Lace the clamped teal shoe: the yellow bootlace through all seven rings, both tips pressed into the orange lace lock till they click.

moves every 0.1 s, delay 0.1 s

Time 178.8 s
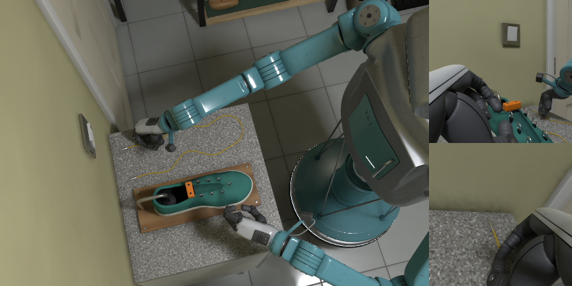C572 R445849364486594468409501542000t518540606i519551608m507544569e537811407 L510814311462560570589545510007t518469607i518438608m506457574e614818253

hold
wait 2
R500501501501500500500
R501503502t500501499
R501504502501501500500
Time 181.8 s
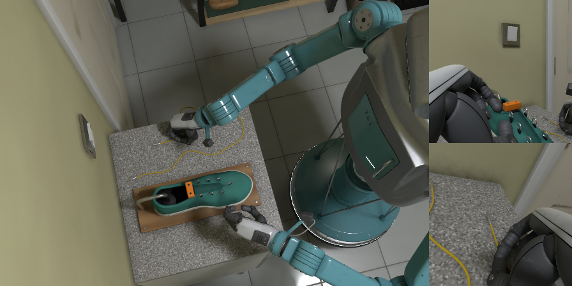C572 R473852370485594469410500543000t518540606i520550607m507545563e553829424 L510814311462560571589545510007t518469607i518438608m506457574e614818253

R525501517
R519500514
R513500511
R506501506
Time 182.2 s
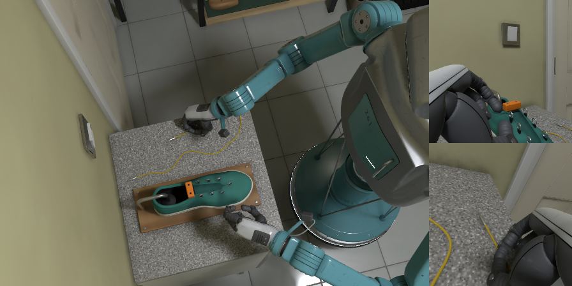C572 R481852376485594469410500543000t518540606i520550607m507545563e559832431 L510814311462560570589545510007t518469607i518438608m506457574e614818253

R502500502
hold
hold
hold
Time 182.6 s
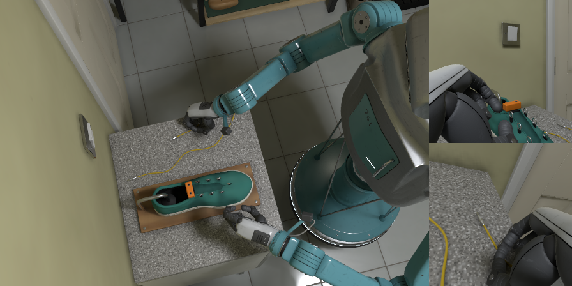C572 R482852377485594469410500543000t518540606i520550607m507545563e560832431 L510814311462560570589545510007t518469607i518438608m506457574e614818253

hold
hold
hold
hold
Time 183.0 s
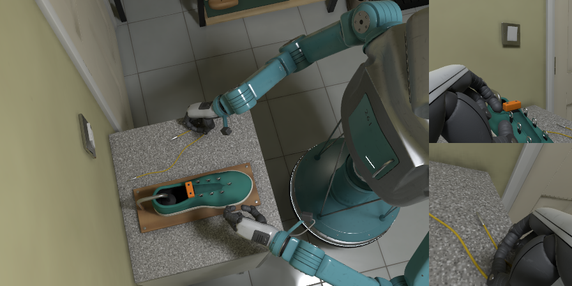C572 R482852377485594469410500543000t518540606i520550607m507545563e559832431 L510814311462560570589545510007t518469607i518438608m506457574e614818253

hold
hold
hold
hold
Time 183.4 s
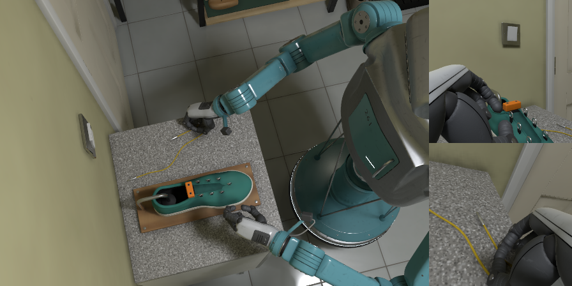C572 R482852377485594469410500543000t518540606i520550607m507545563e559832431 L510814311462560570589545510007t518469607i518438608m506457574e614818253

hold
hold
hold
hold
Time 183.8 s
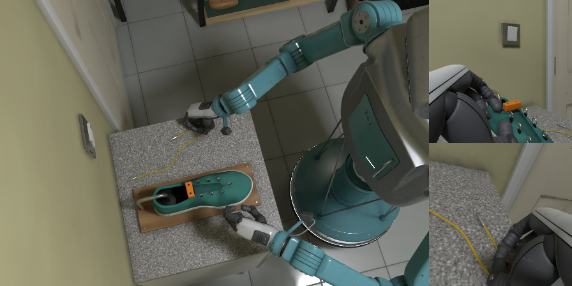C572 R482852377485594469410500543000t518540606i520550607m507545563e559832431 L510814311462560570589545510007t518469607i518438608m506457574e614818253

hold
hold
hold
hold
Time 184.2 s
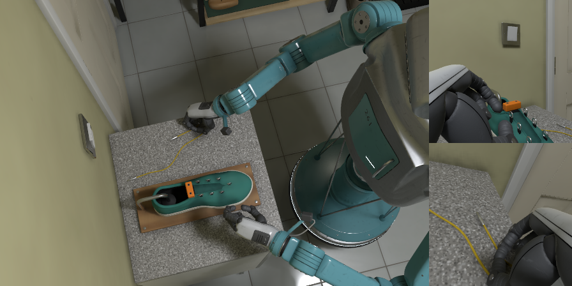C572 R482852377485594469410500543000t518540606i520550607m507545563e559832431 L510814311462560570589545510007t518469607i518438608m506457574e614818253

hold
hold
hold
hold
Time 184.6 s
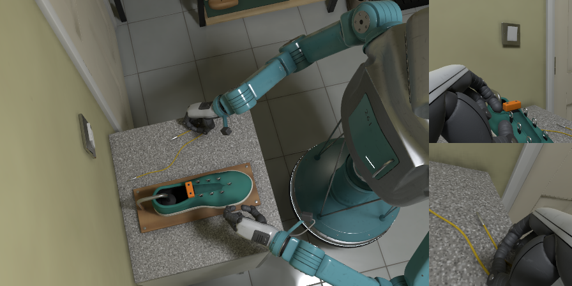C572 R482852377485594469410500543000t518540606i520550607m507545563e559832431 L510814311462560570589545510007t518469607i518438608m506457574e614818253

hold
hold
hold
hold
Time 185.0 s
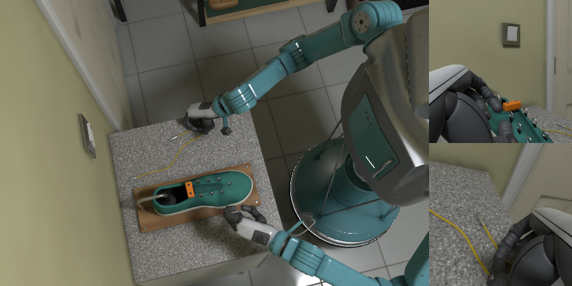C572 R482852377485594469410500543000t518540606i520550607m507545563e559832431 L510814311462560570589545510007t518469607i518438608m506457574e614818253

hold
hold
hold
hold
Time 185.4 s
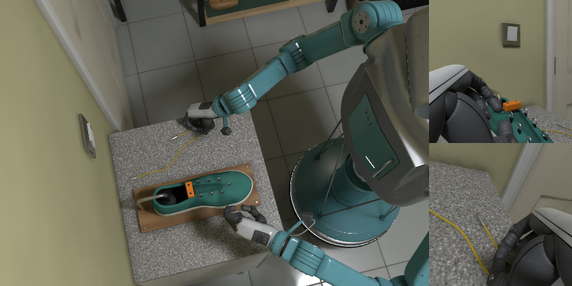C572 R482852377485594469410500543000t518540606i520550607m507545563e559832431 L510814311462560570589545510007t518469607i518438608m506457574e614818253

hold
hold
R500499500
hold
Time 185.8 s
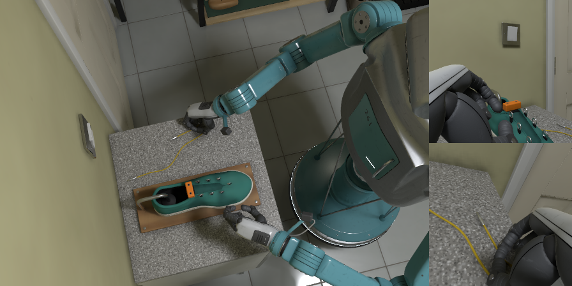C572 R482852377485594469410500543000t518540606i520550607m507545563e559832431 L510814311462560570589545510007t518469607i518438608m506457574e614818253

hold
hold
hold
hold
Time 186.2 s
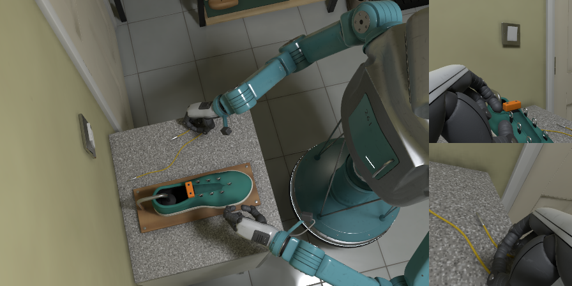C572 R482851377485594469410500543000t518540606i520550607m507545563e559832431 L510814311462560570589545510007t518469607i518438608m506457574e614818253

hold
hold
hold
hold
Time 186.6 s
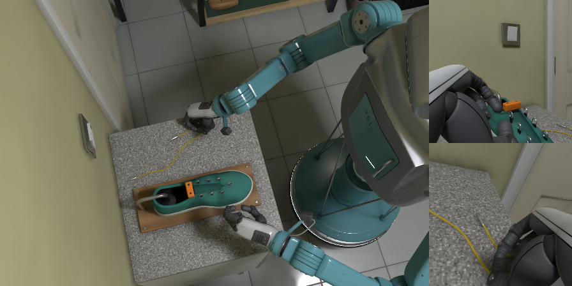C572 R482851377485594469410500543000t518540606i520550607m507545563e559832431 L510814311462560570589545510007t518469607i518438608m506457574e614818253

hold
hold
hold
hold
